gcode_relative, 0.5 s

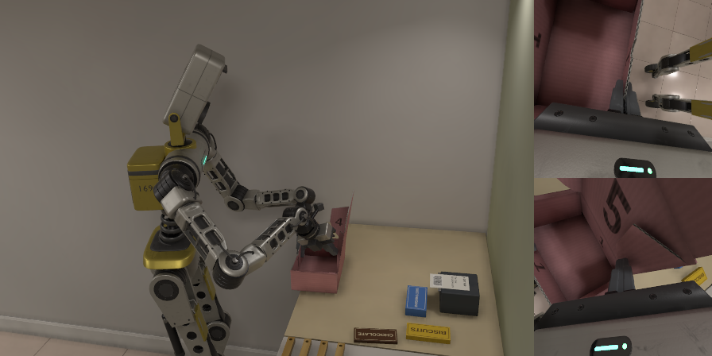R 516 -122 941, 57 29 -77, 79 -44 42, 0. L 410 34 842, -12 -53 -84, -98 21 0, 2. Base. Camera 408 -1735 1897, -5 92 -39, 100 3 -6

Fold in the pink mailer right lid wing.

T1 G91 G1 X53.1 Y-9.2 Z0.9 A-2.4 B2.9 C1.7 S0.2
T2 G91 G1 X0.0 Y0.0 Z0.0 A0.0 B0.0 C0.0 S0.0
